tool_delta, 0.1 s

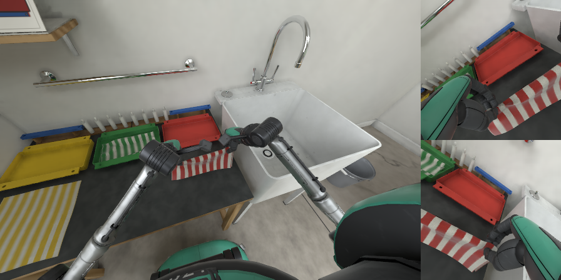R 83 441 339, -9 100 -3, -30 0 95, 0, tips 16 42 122, 23 57 125, 7 57 124, -10 43 56, -22 42 51. L -98 439 280, 8 100 4, 30 2 -96, 0, tips 16 -43 122, 23 -57 125, 6 -57 124, -10 -42 56, -22 -42 51. Base. Head -14 42. Camera 560, 2 75 66, 100 -3 0

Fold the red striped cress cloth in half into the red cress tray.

R501519493500500500501t500508497i499496498m500495498r500499500l500500500 L500480495500500500500t500493497i499504498m500503498r500500500l500500500 B500500500
